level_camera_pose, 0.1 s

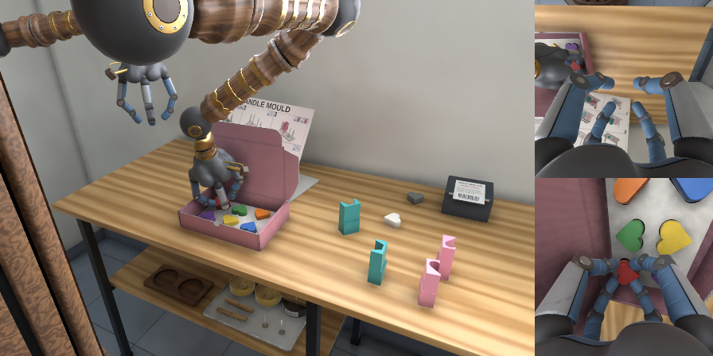R -160 581 976, 11 96 27, -94 19 -28, 36, tips 0 -26 178, 27 0 179, 0 29 178, -27 0 178. L -354 341 1060, 0 100 -1, -96 0 -30, 53, tips 0 36 179, 36 0 179, 0 -36 178, -37 0 179. Base. Camera 1425, -2 47 88, 100 4 0
R460645494511596527406519472036t500500500i500500500m500500500r500500500 L412585515500600499404500470053t500500500i500500500m500500500r500500500 B500500500

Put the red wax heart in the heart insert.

R460646494511596527406519472031i499500499m500499499r501500500 L412585515500600500404499470054m500500501
